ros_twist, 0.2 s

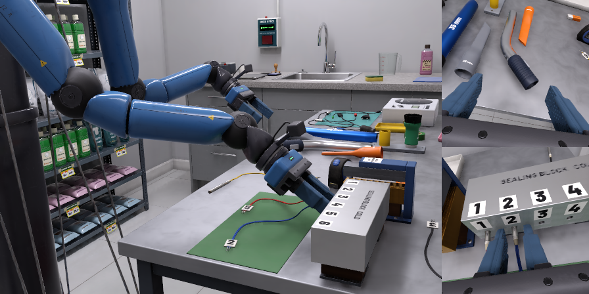R 702 0 53, 81 -5 -59, -6 -100 0, 26. L 390 535 108, 79 -4 -61, -2 -100 3, 94. Base. Camera 855 -806 382, -40 88 -25, 91 41 -4

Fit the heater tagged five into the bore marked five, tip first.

right_twist: {linear: {x: 0.000, y: 0.000, z: 0.000}, angular: {x: 0.00, y: 0.00, z: 0.00}}
right_gripper: {position: 0.026}
left_twist: {linear: {x: 0.000, y: 0.000, z: 0.000}, angular: {x: 0.00, y: 0.00, z: 0.00}}
left_gripper: {position: 0.094}
cmd_vel: {linear: {x: 0.000, y: 0.000}, angular: {z: 0.00}}
